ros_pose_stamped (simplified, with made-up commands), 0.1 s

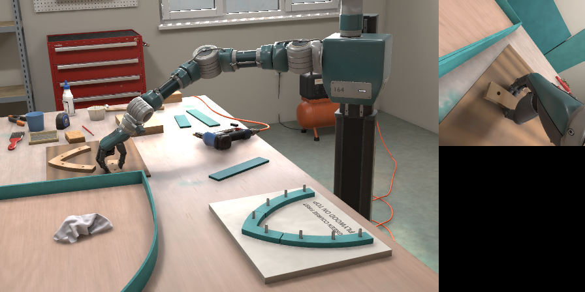R 452 -723 25, -9 -12 -99, 69 -72 3, 30, tips 15 23 124, 23 68 125, 7 68 125, -10 40 61, -21 40 55. Base. Camera 1854 390 684, -85 -42 -32, -43 90 -4
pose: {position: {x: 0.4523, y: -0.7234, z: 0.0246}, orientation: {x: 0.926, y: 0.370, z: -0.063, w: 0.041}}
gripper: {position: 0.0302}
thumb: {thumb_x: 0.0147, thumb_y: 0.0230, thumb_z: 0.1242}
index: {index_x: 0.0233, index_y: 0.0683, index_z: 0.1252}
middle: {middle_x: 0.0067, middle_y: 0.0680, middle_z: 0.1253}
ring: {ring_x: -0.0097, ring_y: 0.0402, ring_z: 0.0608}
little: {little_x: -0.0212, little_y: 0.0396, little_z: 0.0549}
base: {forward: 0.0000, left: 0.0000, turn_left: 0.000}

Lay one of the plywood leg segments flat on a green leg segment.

pose: {position: {x: 0.4522, y: -0.7239, z: 0.0430}, orientation: {x: 0.926, y: 0.370, z: -0.063, w: 0.042}}
gripper: {position: 0.0151}
thumb: {thumb_x: 0.0176, thumb_y: 0.0505, thumb_z: 0.1154}
index: {index_x: 0.0218, index_y: 0.0554, index_z: 0.1214}
middle: {middle_x: 0.0061, middle_y: 0.0551, middle_z: 0.1204}
ring: {ring_x: -0.0097, ring_y: 0.0403, ring_z: 0.0586}
little: {little_x: -0.0210, little_y: 0.0406, little_z: 0.0536}
base: {forward: 0.0000, left: 0.0000, turn_left: -0.001}
